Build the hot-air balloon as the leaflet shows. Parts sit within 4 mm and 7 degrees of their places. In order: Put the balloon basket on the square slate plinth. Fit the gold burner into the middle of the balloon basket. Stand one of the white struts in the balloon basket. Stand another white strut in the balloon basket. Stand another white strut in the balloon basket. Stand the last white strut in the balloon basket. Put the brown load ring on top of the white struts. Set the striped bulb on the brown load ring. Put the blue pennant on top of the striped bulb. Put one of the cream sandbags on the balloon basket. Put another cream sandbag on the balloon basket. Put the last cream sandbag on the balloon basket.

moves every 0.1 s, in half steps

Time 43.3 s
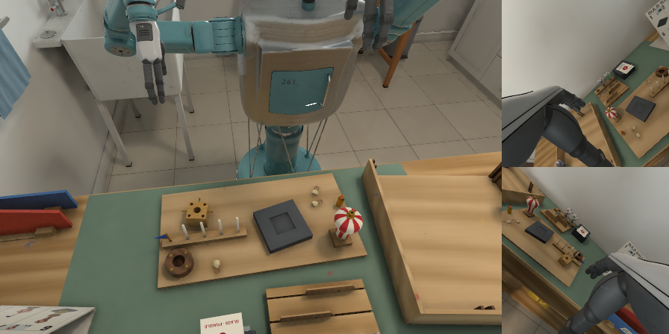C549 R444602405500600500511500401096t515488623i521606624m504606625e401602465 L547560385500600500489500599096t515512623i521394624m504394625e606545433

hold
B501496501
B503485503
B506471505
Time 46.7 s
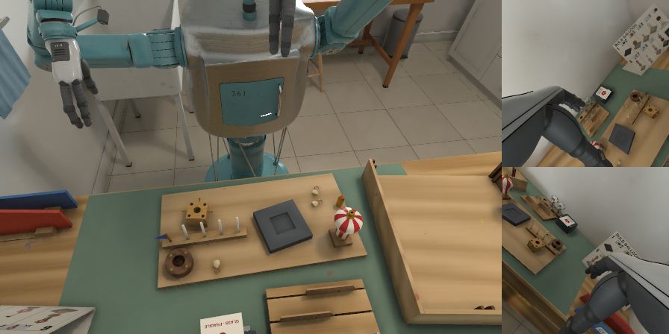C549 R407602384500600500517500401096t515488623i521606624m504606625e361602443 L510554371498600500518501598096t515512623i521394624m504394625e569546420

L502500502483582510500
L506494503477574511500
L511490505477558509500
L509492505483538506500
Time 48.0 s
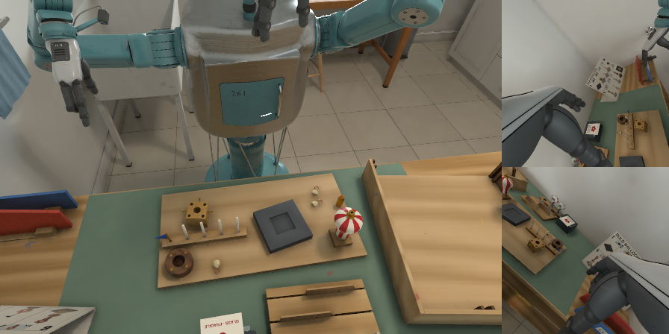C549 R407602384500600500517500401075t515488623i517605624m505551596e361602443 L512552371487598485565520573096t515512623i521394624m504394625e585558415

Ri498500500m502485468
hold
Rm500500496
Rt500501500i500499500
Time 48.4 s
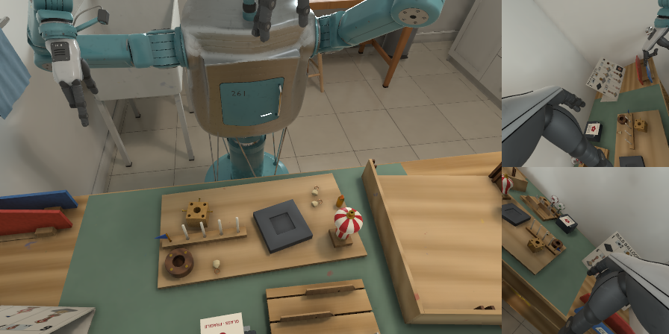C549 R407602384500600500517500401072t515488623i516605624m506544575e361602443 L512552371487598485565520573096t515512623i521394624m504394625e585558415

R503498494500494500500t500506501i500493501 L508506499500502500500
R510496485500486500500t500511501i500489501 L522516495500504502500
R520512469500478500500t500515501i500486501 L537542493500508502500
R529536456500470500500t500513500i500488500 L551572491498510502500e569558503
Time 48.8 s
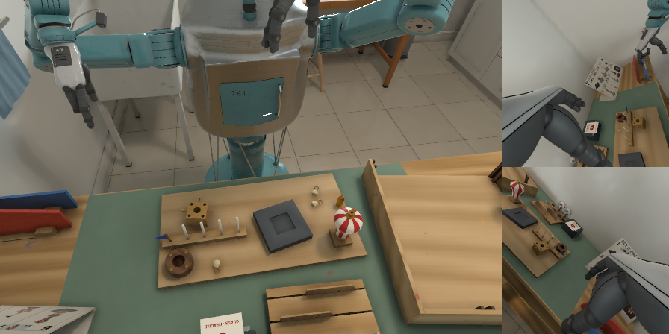C549 R410604380500600500529500404051t515501624i516591625m506544575e361602441 L517559370486598485568521570096t515512623i521394624m504394625e590562414

R533550447500464500500t500505500i500494500e502506482 L557592489498510500500e578570508
R535552445500464500500t500502500e503506475 L559596488500510502500e574576511
R537552445498464500500t500503500i500499500e502498471 L559596488500512502500
R539554446498462500500 L559596490500512502500
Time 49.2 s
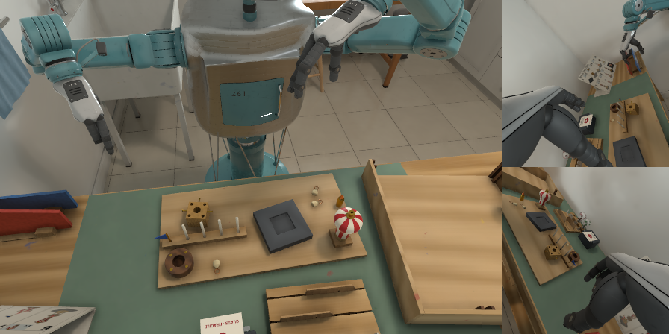C549 R418615368500600500554500416044t515506624i516587625m506544575e362602436 L530579368483597485573522564096t515512623i521394624m504394625e605578417

R544552452500462498500 L559596490500510500500
R551548455500464498500 L559596488498510500500
R559542460498464500500 L559596488498510502500
R566540467498464500500e519476445 L559596490500510502500e540560543
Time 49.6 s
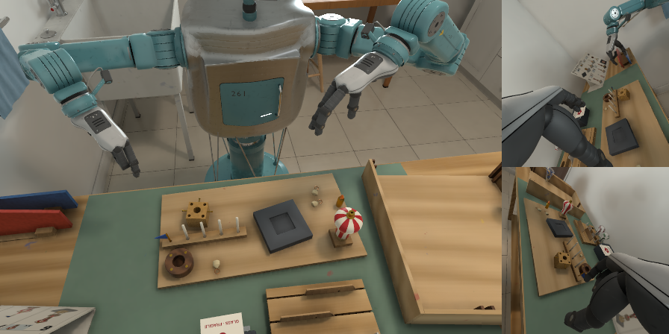C549 R429625359500600500575500434042t515508624i516586625m506544575e364599426 L542600365481597486577524559096t515512623i521394624m504394625e616595424

R569536471500464498500 L559596490500512500500e534552546
R569534471500464498500 L557596491500512500500
R571538473500464500500e532472435 L555592489500510502500
R571536473498464500500e540472432 L553586489500510502500
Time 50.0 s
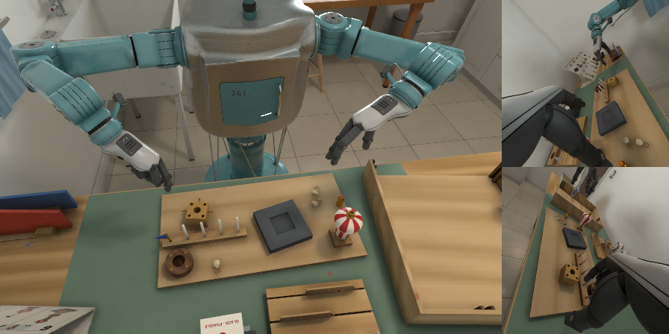C549 R444633353500600500590500456042t515508624i516586625m506544575e370593413 L554620363478597487582525552096t515512623i521394624m504394625e622605433

R571534473498464500500e546472434 L545574492498508500500
R571536471500464500500e553480431 L535564493500506500500
R567532473500464498500e558478434 L522546495500504500500
R561530476500468498500e557484442 L510532499500502500500
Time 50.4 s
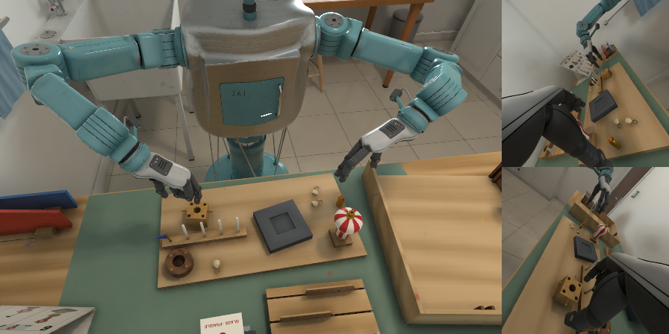C549 R459640347500600500598500481042t515508624i516586625m506544575e381588398 L561632362477597488584526548096t515512623i521394624m504394625e624611438

R548528480500474498500e550488453 L502514500
R537530487500478500500e540498465
R521524491498484500500e525498479
R508516497498490500500e511502491 L498500500
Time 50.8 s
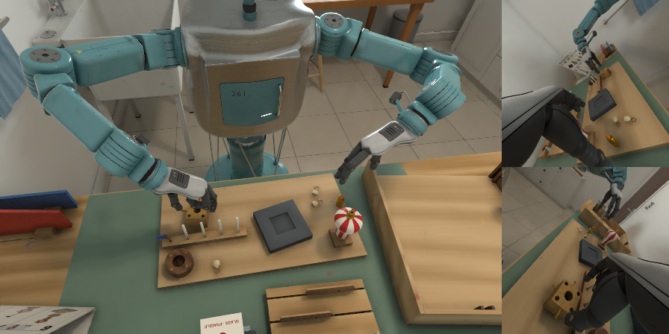C549 R466646344500600500600500496042t515508624i516586625m506544575e390587390 L561633362477597488584526548096t515512623i521394624m504394625e624612438

R500510500
hold
L500500500500502500500
hold
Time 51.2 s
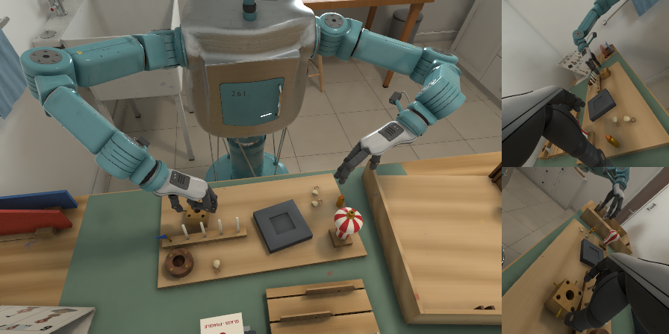C549 R466647344500600500600500497042t515508624i516586625m506544575e391587390 L560633362477597488584526548096t515512623i521394624m504394625e624612438

hold
R500504498
R497510496
R497516496
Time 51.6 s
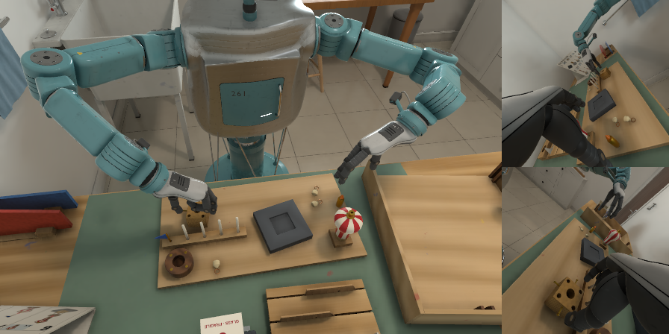C549 R466648344500600500600500497042t515508624i516586625m506544575e391588390 L560633362477597488584526548096t515512623i521394624m504394625e624612438

R498520498e502504498
R500524500e504498497
R500524500e504498497
R500522500e502504498
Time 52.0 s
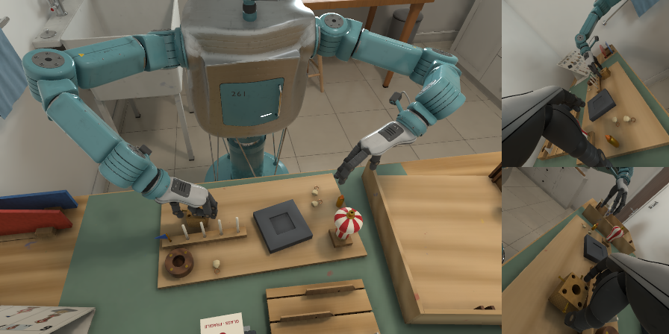C549 R465653344500600500600500497042t515508624i516586625m506544575e391588389 L560633362477597488584526548096t515512623i521394624m504394625e624612438

R500516500e502504498
R500510500
hold
hold
hold
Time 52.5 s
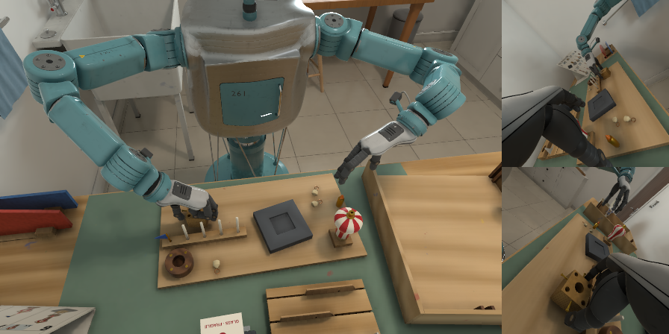C549 R465655344500600500600500497042t515508624i516586625m506544575e392589389 L560633362477597488584526548096t515512623i521394624m504394625e624612438

Rt500502500i500496500
Rt500505500i500494500
Ri499494500
Rt499504500i499495500
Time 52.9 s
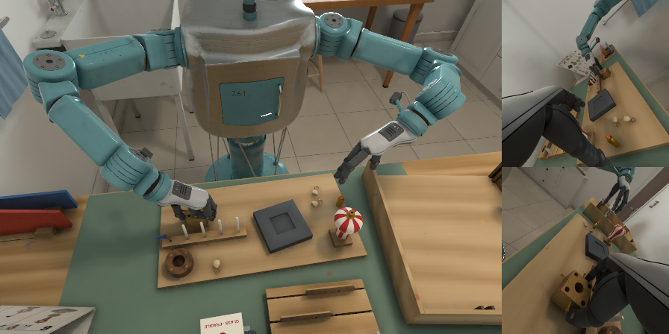C549 R465655344500600500600500497035t515512624i515580625m506544575e392589389 L560633362477597488584526548096t515512623i521394624m504394625e624612438

Rt500503500i500495500
Rt500503500i500495500
Rt500504500i500495500
Rt500504500i500495500
Rt500501500i500499500
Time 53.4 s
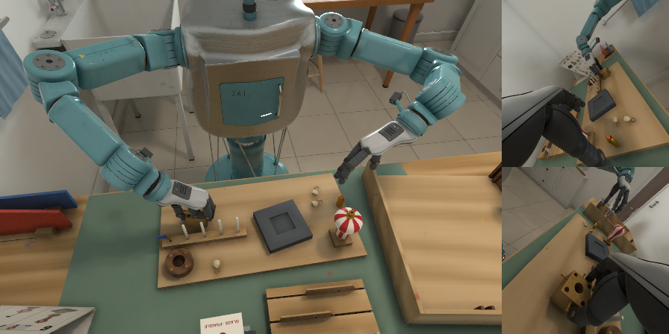C549 R465655344500600500600500497030t515515624i515575625m506544574e392589389 L560633362477597488584526548096t515512623i521394624m504394625e624612438

Rt501508499i501492499m500500498
Rt501516498i502484497m500500497
Rt501521496i502479495m500500497
R500496500m500500497
R500480500t502522496i502479495m500500497
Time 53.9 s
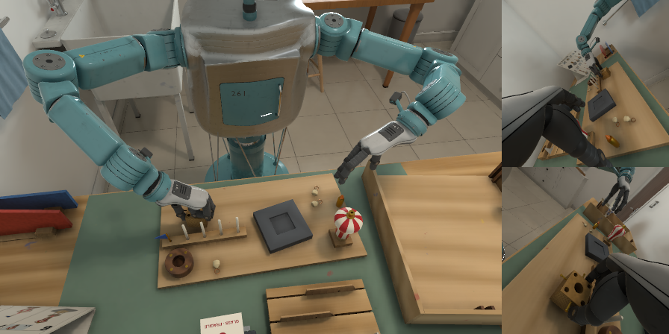C549 R465654344500600500600500497027t515517624i515574625m506544570e392589389 L560633362477597488584526548096t515512623i521394624m504394625e624612438

R500462500m500500497
R502456502m500500497
R503460504
R503480504m500500497
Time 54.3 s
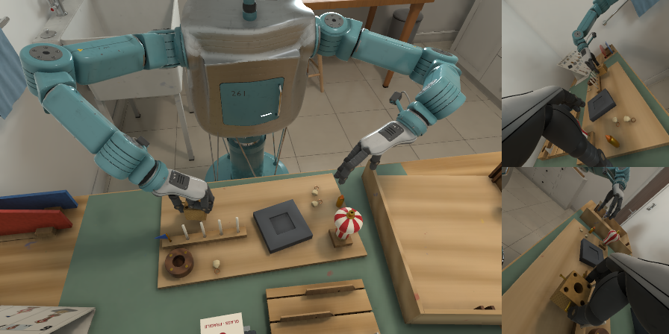C549 R466646344500600500600500496027t515517624i515574625m506544567e391585390 L560633362477597488584526548096t515512623i521394624m504394625e624612438

R502500502
R500508500m500500497
hold
hold
R500500500m500501499
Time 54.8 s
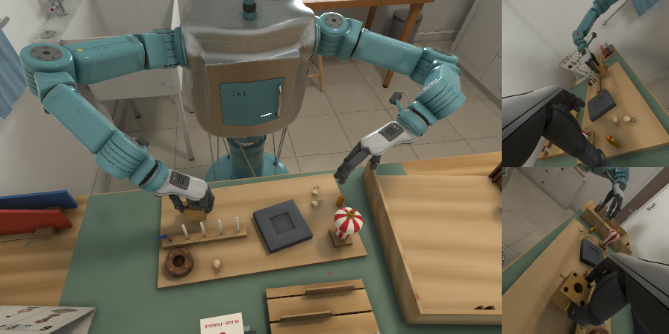C549 R466647344500600500600500497027t515517624i515574625m506544564e391585390 L560633362477597488584526548096t515512623i521394624m504394625e624612438

R500502500502500500500
R502504500506498499500
R502506498508498499500
R502508498506500499500
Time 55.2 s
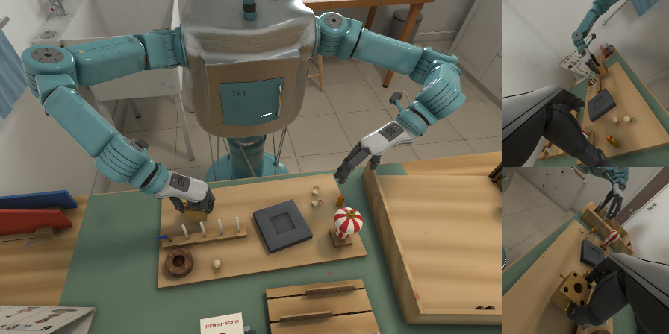C549 R466648344500600503600500497028t515517624i515574625m506545563e392586389 L560633362477597488584526548096t515512623i521394624m504394625e624612438

R500508500504500499500
R500508500
R500510500
R500510500
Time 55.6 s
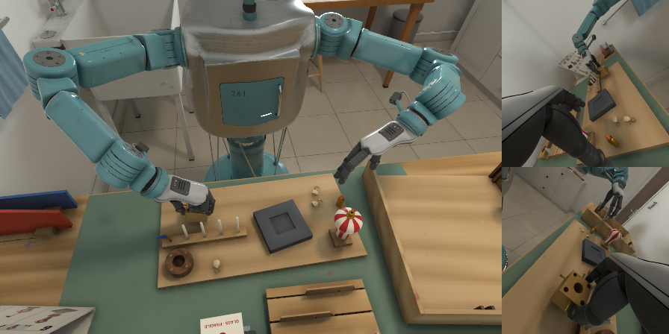C549 R466650344501600505600500497028t515517624i515574625m506545563e393587388 L560633362477597488584526548096t515512623i521394624m504394625e624612438

R500510500
R500510500
R500510500
R500510502
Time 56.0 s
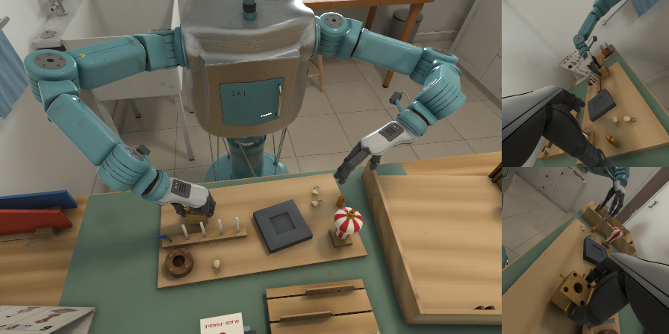C549 R466651344501600505600500497028t515517624i515574625m506545563e393588388 L560633362477597488584526548096t515512623i521394624m504394625e624612438

R500510502
R500510500
R500510500
R500510500
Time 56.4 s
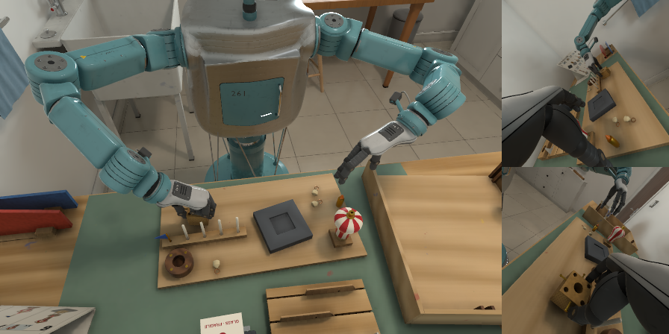C549 R466654344501600505600500497028t515517624i515574625m506545563e393589388 L560633362477597488584526548096t515512623i521394624m504394625e624612438

R500510500
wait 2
R500502500t501517497i502484497
Rt500506499i501494499
Rt500499500i500501500
Rt500499500i500501500
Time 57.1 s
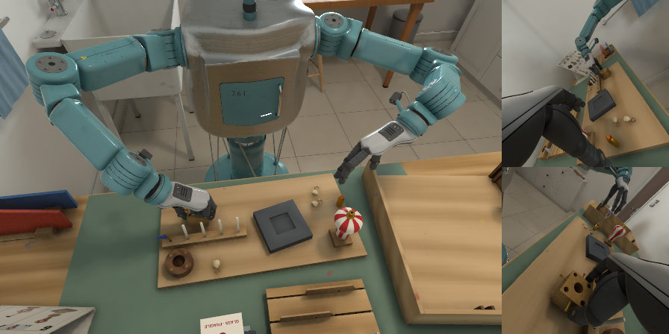C549 R466655344500600505600500497030t515515624i515575625m506545563e393589388 L560633362477597488584526548096t515512623i521394624m504394625e624612438

Rt500498500i500502500
Rt500498500i500502500
Rt500495500i500506500m500500502
Rt500493500i500509500m500499505
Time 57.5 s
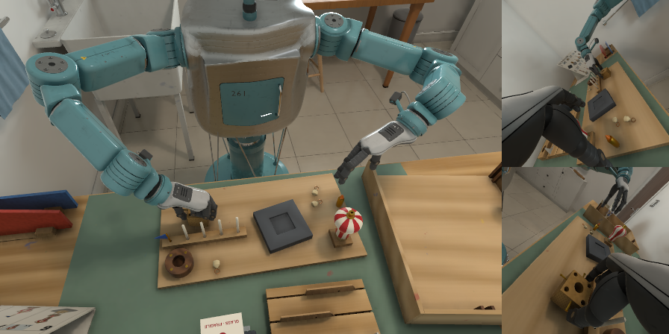C549 R466655344501600505600500497036t515511624i515580625m506545564e393590388 L560633362477597488584526548096t515512623i521394624m504394625e624612438

Rt500495500m500500506
Rm500500506
Rm500500506
Rm500499505
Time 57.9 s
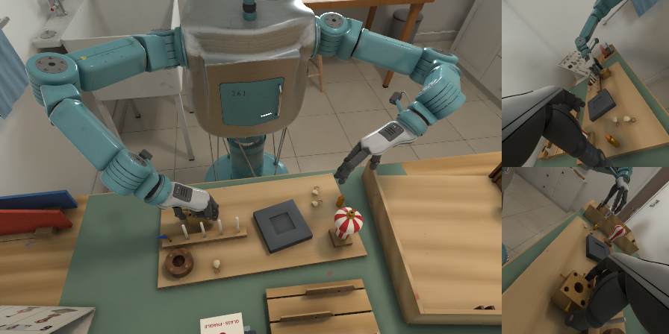C549 R466655344501600505600500497042t515507624i515585625m506544572e393590388 L560633362477597488584526548096t515512623i521394624m504394625e624612438

hold
hold
R500482500
R500462500
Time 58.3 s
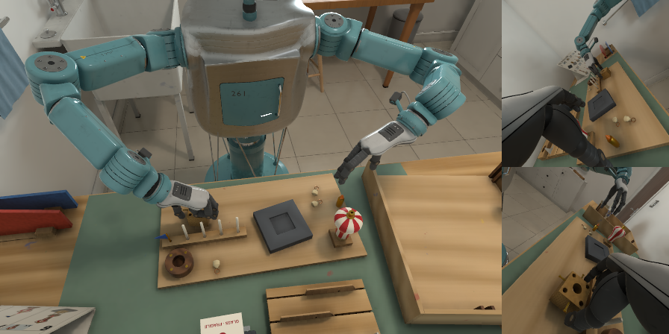C549 R466653344501600505600500497042t515507624i515585625m506543574e393589388 L560633362477597488584526548096t515512623i521394624m504394625e624612438

R500446500
R500438500
R500428500
R500424500
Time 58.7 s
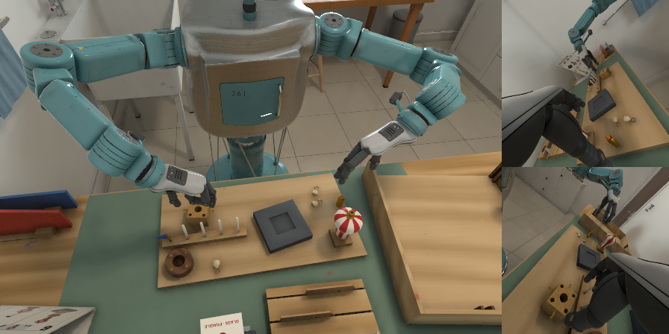C549 R466639344501600505600499497042t515507624i515585625m506543574e392584390 L560633362477597488584526548096t515512623i521394624m504394625e624612438

R500434500
R500448500
R502464500
R500478500
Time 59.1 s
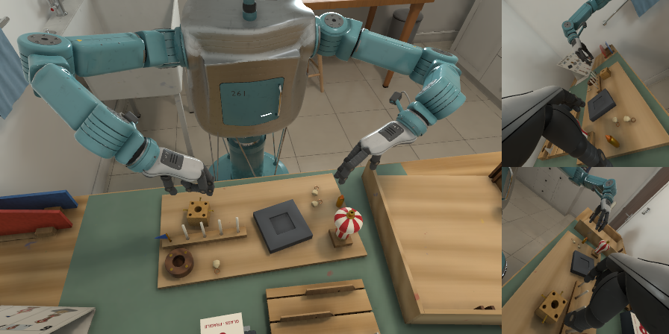C549 R466629344501600505600500497042t515507624i515585625m506543574e393579391 L560633362477597488584526548096t515512623i521394624m504394625e624612438

R500490500
hold
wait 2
R498500498
R492500499498502502500
